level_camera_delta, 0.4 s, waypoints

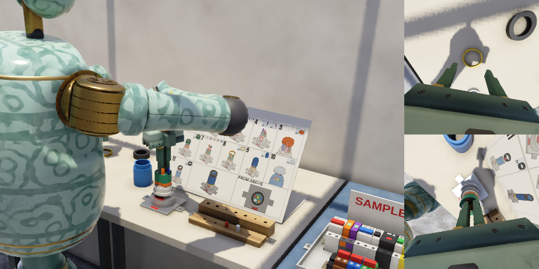R -100 628 1329, 0 100 0, 83 0 55, 9. L -347 672 1678, -1 100 0, 53 1 -84, 64. Base. Camera 748, 1 37 93, 100 -2 0

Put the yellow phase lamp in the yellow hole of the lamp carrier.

R500502499500500500515 L500500500 B500500500
